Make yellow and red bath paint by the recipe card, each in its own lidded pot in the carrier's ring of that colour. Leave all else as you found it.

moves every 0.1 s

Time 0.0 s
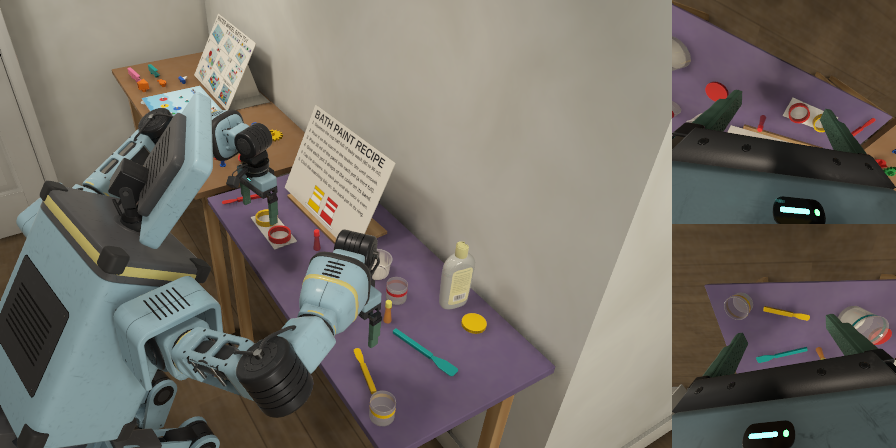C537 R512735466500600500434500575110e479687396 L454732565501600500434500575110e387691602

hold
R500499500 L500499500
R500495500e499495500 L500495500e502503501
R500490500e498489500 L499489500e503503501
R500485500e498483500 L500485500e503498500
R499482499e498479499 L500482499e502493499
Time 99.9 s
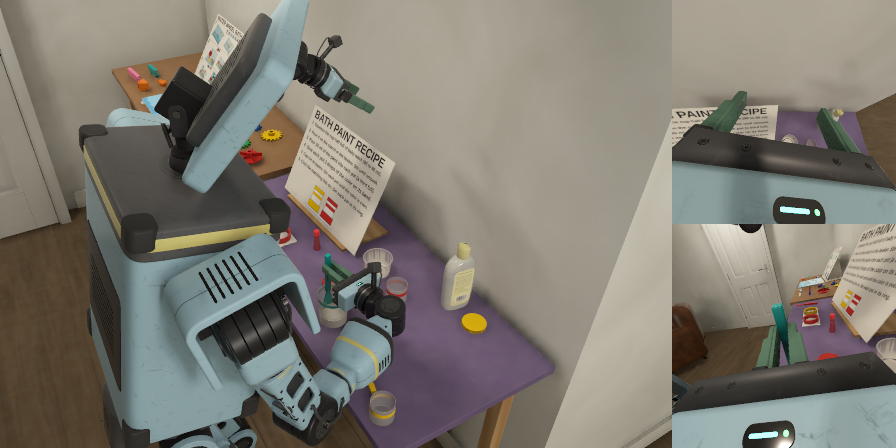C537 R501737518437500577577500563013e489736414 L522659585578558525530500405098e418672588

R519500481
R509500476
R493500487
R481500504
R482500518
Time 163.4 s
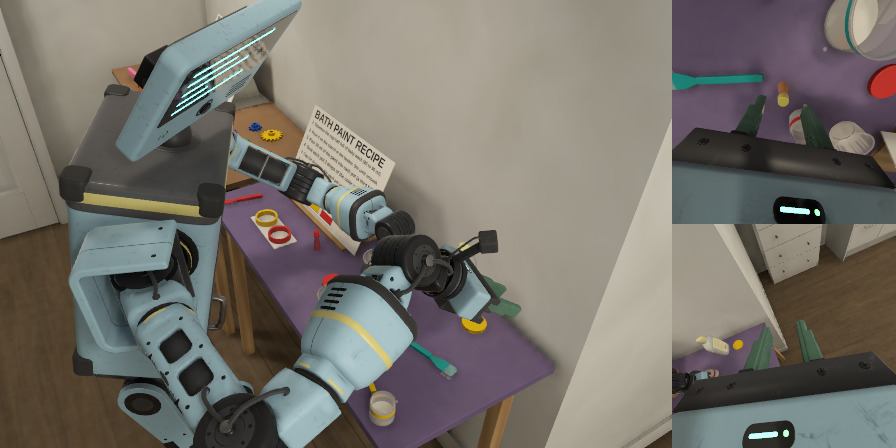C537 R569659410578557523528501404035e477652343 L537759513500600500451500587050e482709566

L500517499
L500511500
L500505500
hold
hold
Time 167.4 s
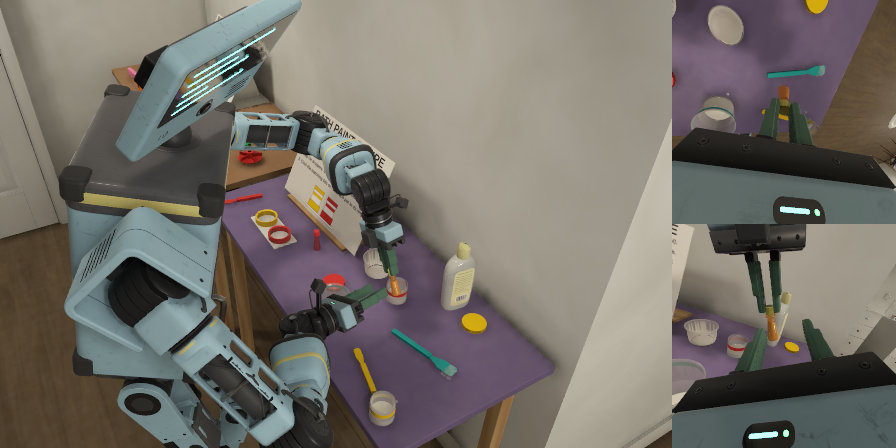C537 R528732493582495557548450428051e487714388 L537732506526593474542465416015e485684588

L499493498505534489500e499488507
L500492497505534489500
L499492497505533488500
L499493497506533487500
L499493498507533487500
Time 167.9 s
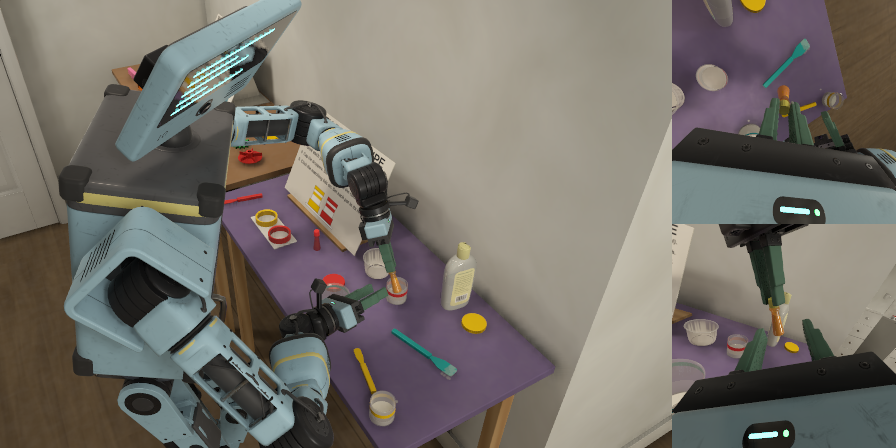C537 R529732493582495557548450428051e487714388 L536728505529590467475474407015e484678591

L500492498507533486500
L500492497507532485500
L500493497506530486500
L500493498506526488500
L499496499504516492500
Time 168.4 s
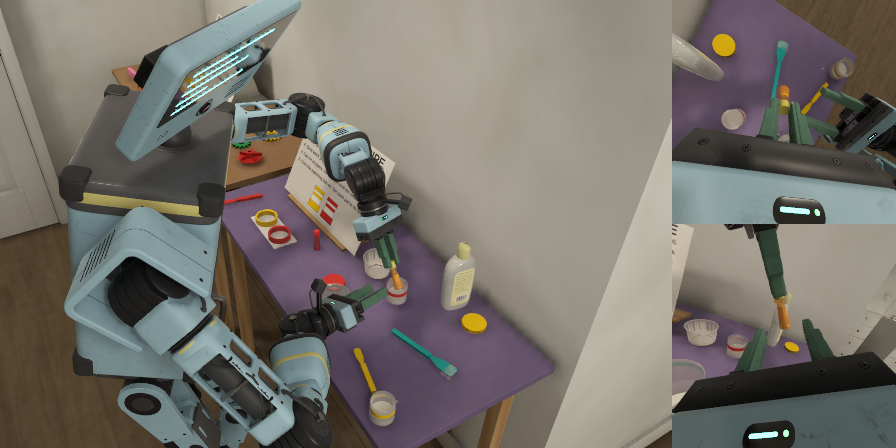C537 R529732493582495557548450428051e487714388 L536724504532587462426497433015e483674593

hold
hold
hold
R510501507e507497508
R520502514
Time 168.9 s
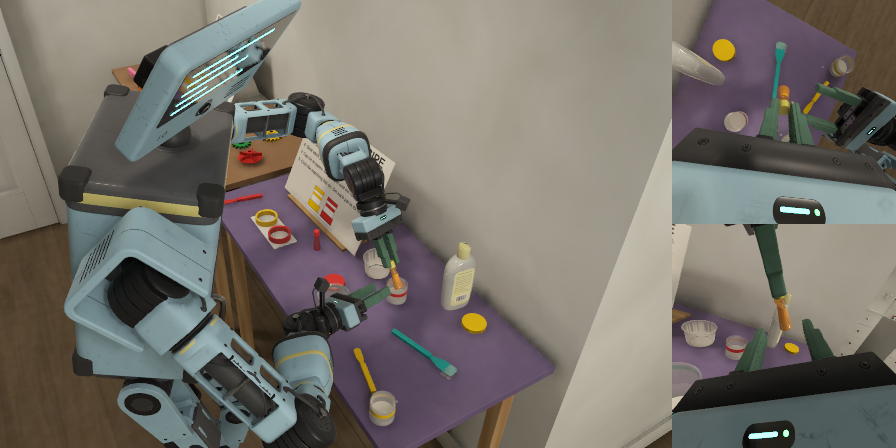C537 R532732495582495557548450428051e488713389 L536723504532587462425498434015e483674594

R525502518
R525501518
R524499517
R521499515
R512499509
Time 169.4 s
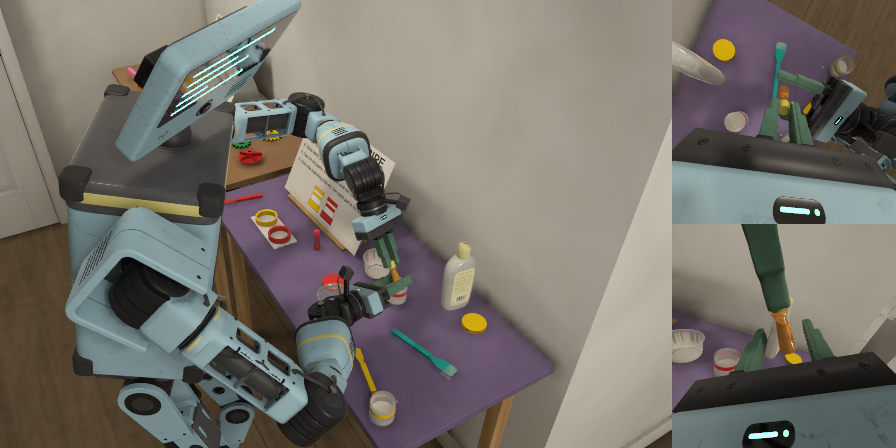C537 R544733504582495557548450428051e493712399 L536723504532587462425498434015e483674594

R503500502
hold
R500500500500500500492
R500500500
R500500500500500500492
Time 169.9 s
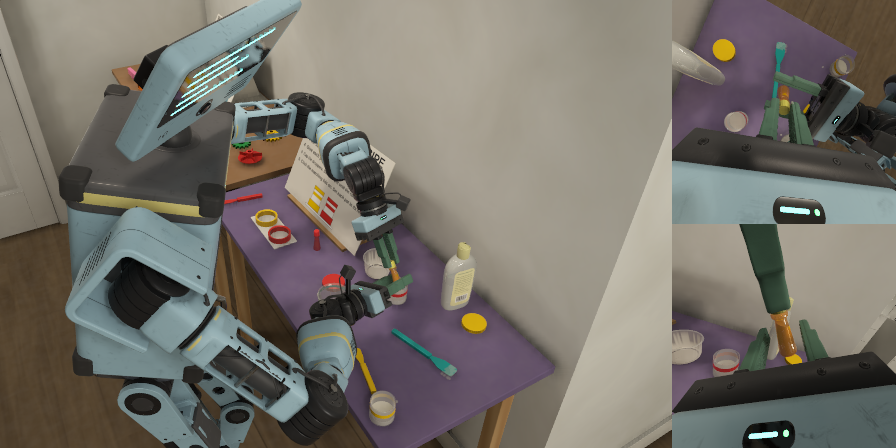C537 R544733504582495557548450428038e493712400 L536723504532587461425498434015e483674594

R500500500500500500492
R500500500500500500492
R500500500500500500492
R500500500500500500492
R500500500500500500492
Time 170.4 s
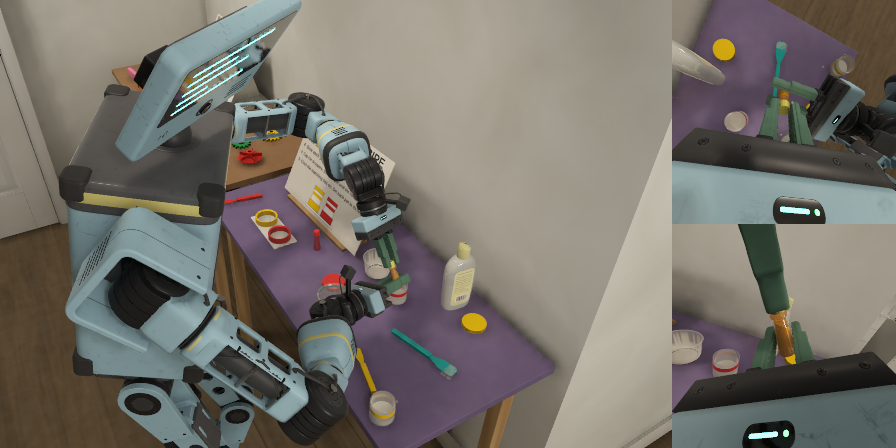C537 R544733504582495557548450428022e493712400 L536724504532587462425498434015e483674594

R500500500500500500492
hold
R499500500500500500492
R499500500500500500492
hold
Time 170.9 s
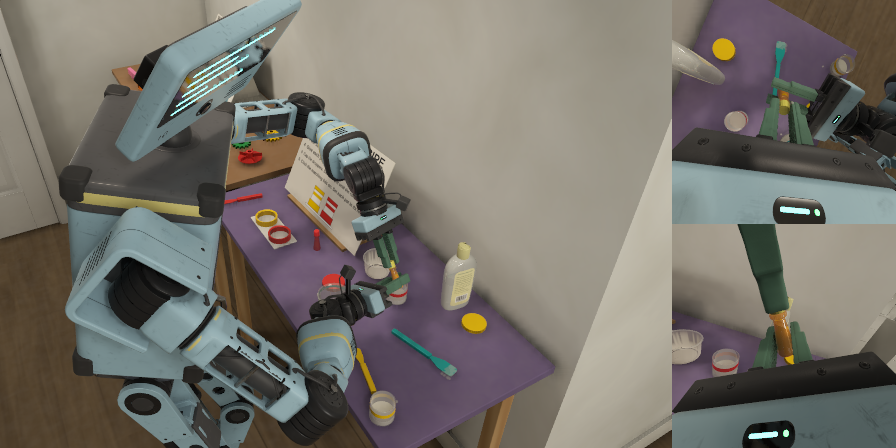C537 R544732504582495557548450428019e493712399 L536724504532587462425498434015e483674594

hold
L501500500497492503500
L501500500493482508500
R500500501500500500500 L501499500489472512500
L500500500487464516500
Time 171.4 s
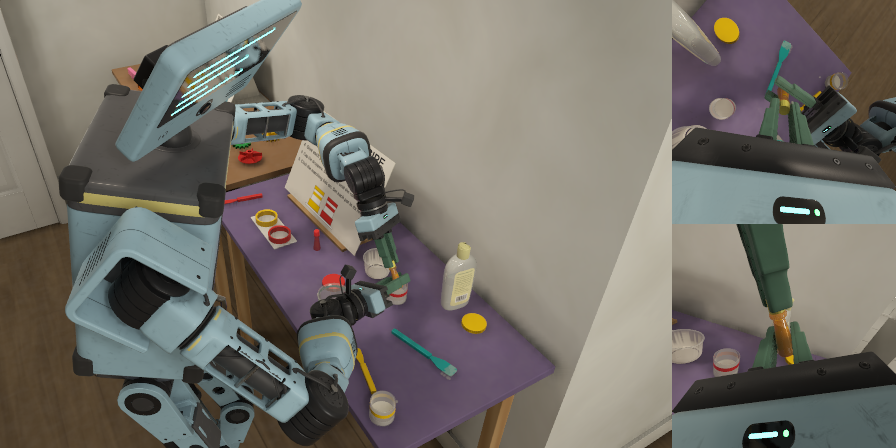C537 R544732504581496558549450428019e493711399 L536723504532587462450481416015e483676593

L500500499485460517500e498507499
L500500499485459518500
L500499499485460518500
L500500499485461517500
L500500499486461517500
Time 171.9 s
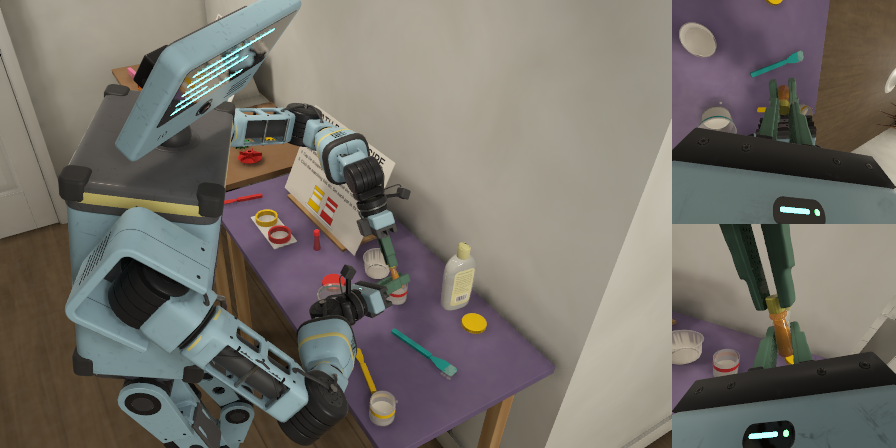C537 R544733504582496557548451428019e493712400 L536723504532587462529452417015e481681593

L500499499486460518500
L500499499485460518500
L500500499485460517500
L500499499485460517500
L500499499485461517500
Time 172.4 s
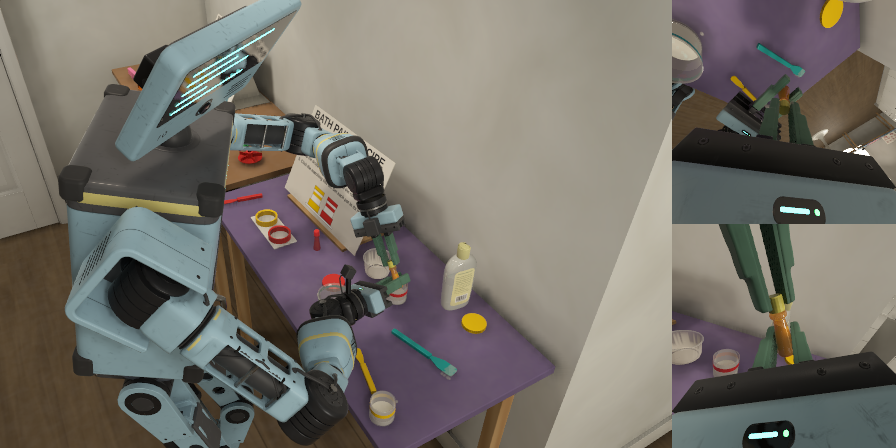C537 R544732504582496557548451428019e493712400 L536723504532587462588458477015e480687591

L500499499485461517500
L500499498485461517500
L500499498485460517500
L500499499485460518500e498510496
L500499499485461517500
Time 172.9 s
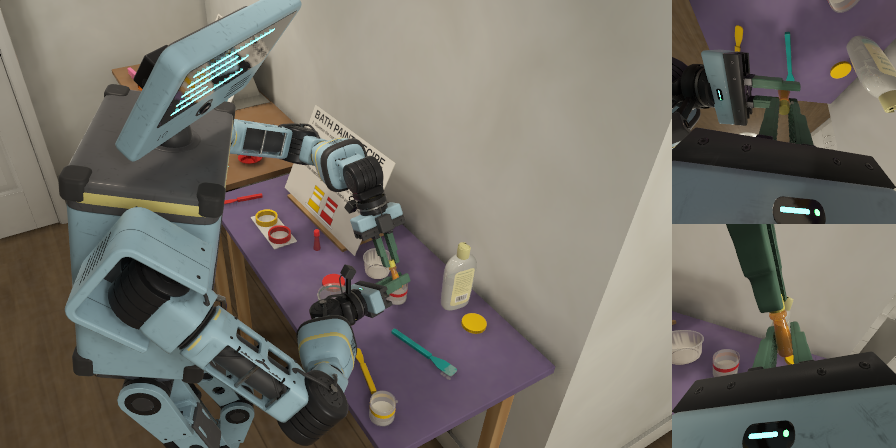C537 R544732504582496557548451428019e493712399 L536723504531587462584493553015e479693589

L500499499485461517500
L500499499485460517500
L500499499485460517500
L501499498485460517500
L501499499485461517500
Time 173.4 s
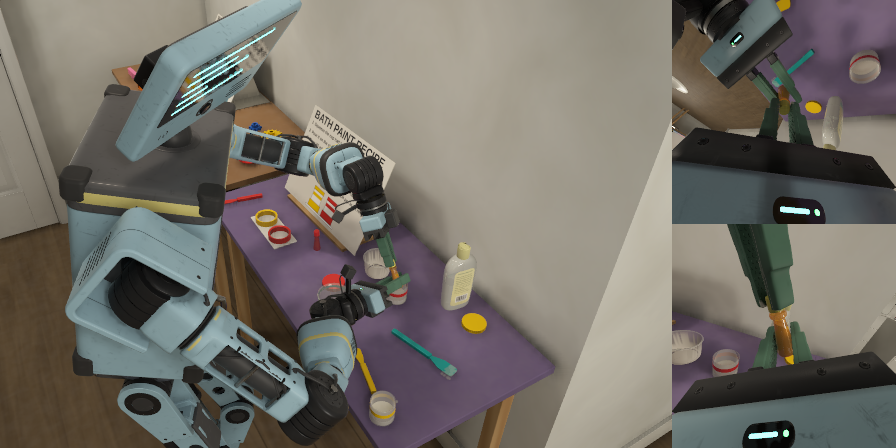C537 R545732504582496557548451428019e493712399 L536723504532587462522532592015e477700585

L500499499485461517500
L500499499485460517500
R499501500 L500499499485460517500
L501499499485460517500e495513491
L501499499485460517500
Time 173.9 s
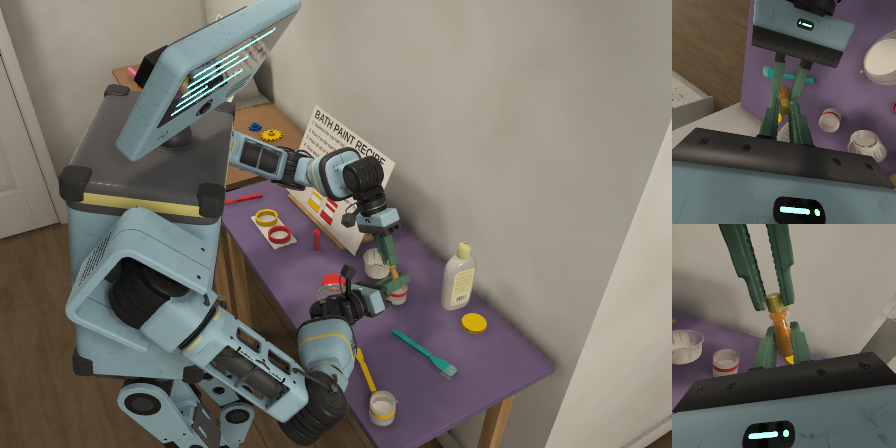C537 R544732504582496557548450428019e493712399 L536723504531587462451549572015e475707580

L501499499486462516500
L500500500488469513500
L500499500491477509500
L500499500496488505500
hold
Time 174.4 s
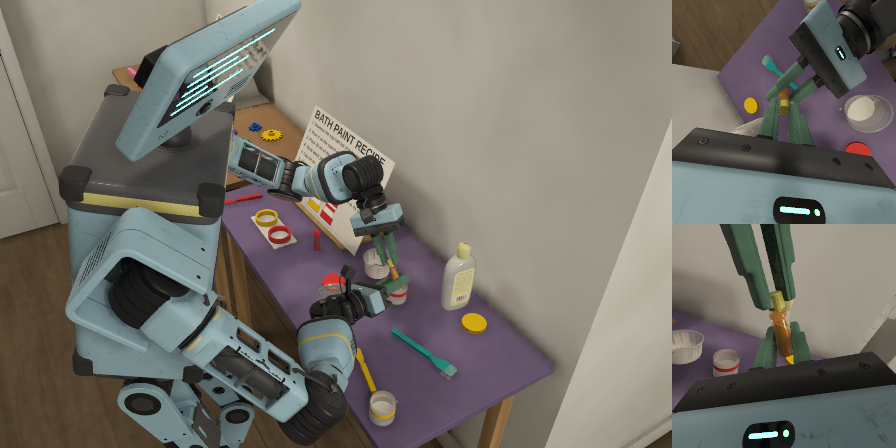C537 R544733504582496557548451428019e493712399 L536723504531587462414543528015e473713575

L501500499
hold
L500498500
L497491504
L494484507
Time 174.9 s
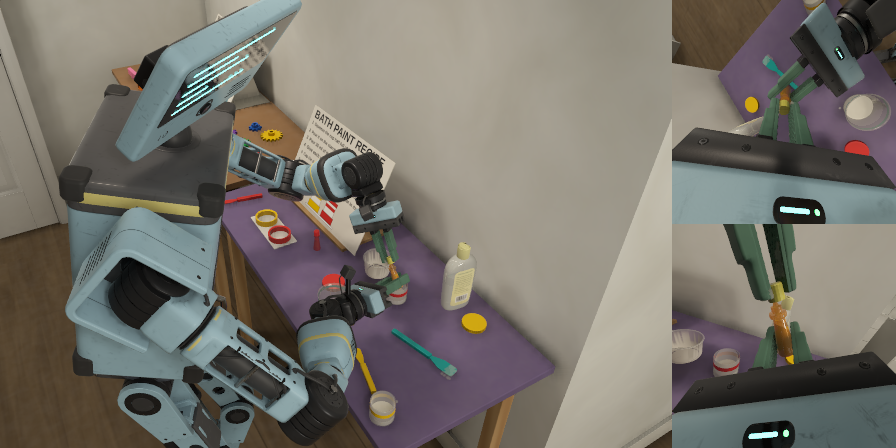C537 R544733504582496558548450428019e493712399 L535720505532587461415544528015e473712575

L495488505
L498496502
hold
hold
hold
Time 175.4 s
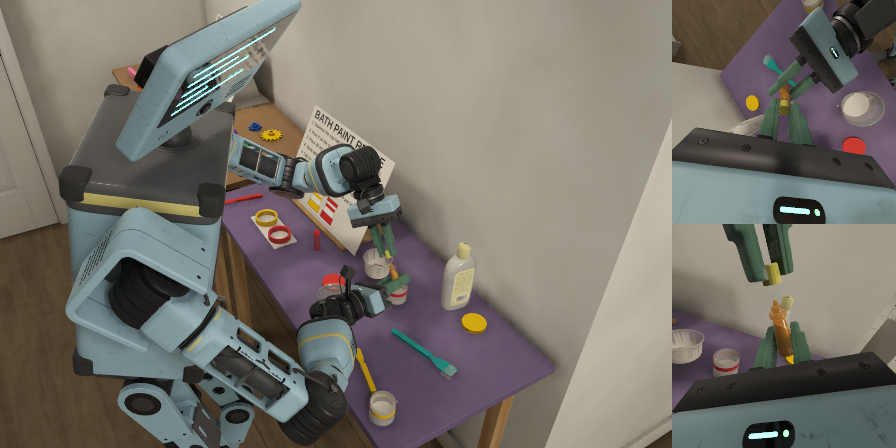C537 R544733504582496557548450428019e493712399 L534718506532587461415544528015e473711576

R494504489499500505500 L500496511501504498500
R487509477498499511500 L500491523503510495500
R481513467498499515500e496490464 L500485533505515493500
R478515463497499517500 L499483540507518493500
R477516461497499519500 L499483543507518493500
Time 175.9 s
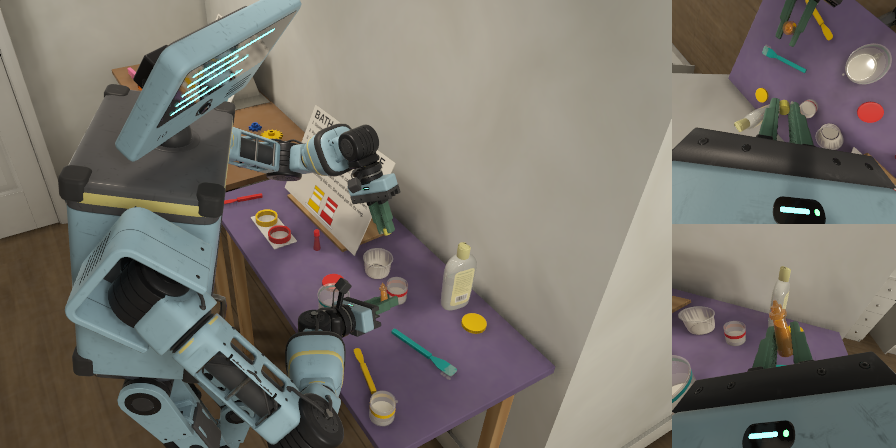C537 R535739488579518559560461431019e491708385 L534711522532587461429549551015e470705587

R476516460497499519500 L499484541506518493500
R476516459497499519500 L500486533505515493500
R476515460497499519500 L500490524504511495500
R476515459497499519500 L500495513503506498500
R475516459497499519500
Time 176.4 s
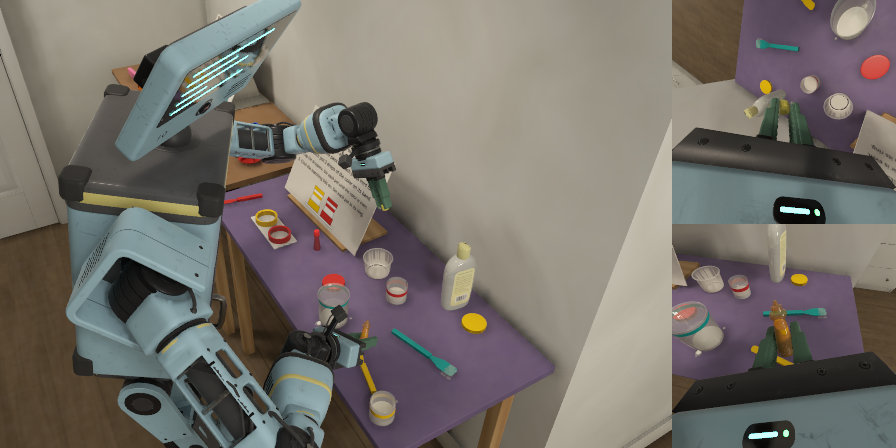C537 R521747466566548558572481433019e484698363 L534706536531587461446550568015e464698598

R475516460497499519500
R476514461497499518500
R480512467498499515500
R484509475498499512500
R492505487499500507500
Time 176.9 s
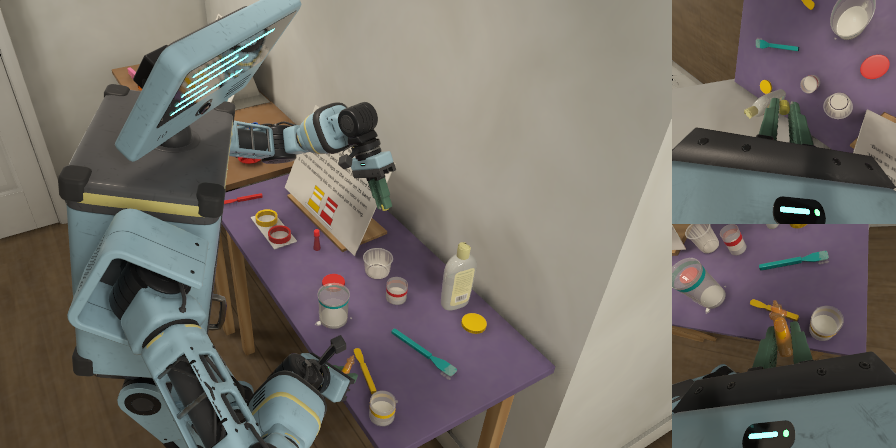C537 R510753449549566557576500435019e476686349 L534706536531587462446550568015e465698598

R498502496
hold
hold
hold
hold
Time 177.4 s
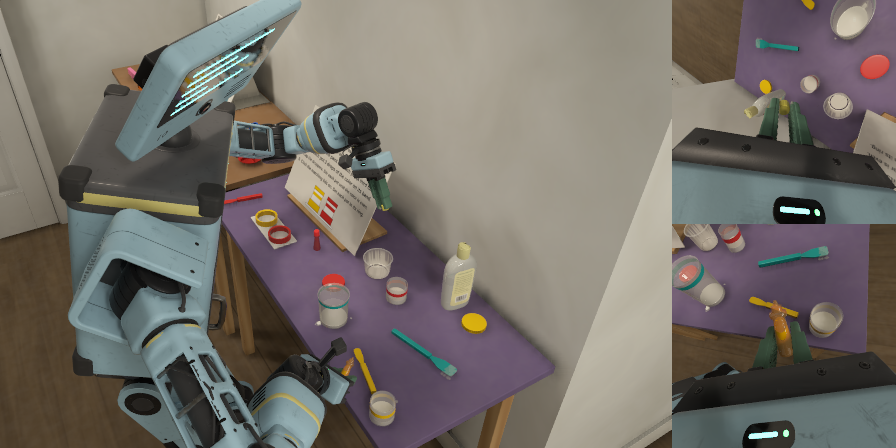C537 R510753448549567557576500435019e476685348 L534706536531587462446550568015e465698598

hold
hold
R501501500
hold
R500500500
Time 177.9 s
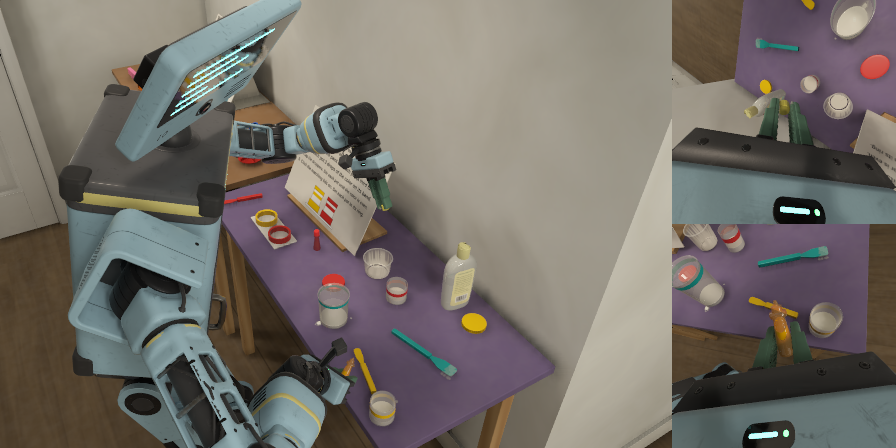C537 R510754448549567557576500435019e476685348 L534706536531587462446550568015e465698598

hold
R501500500500501501509
R504501500505510508500
R508502501510519515509
R509503502512524518500e504506505
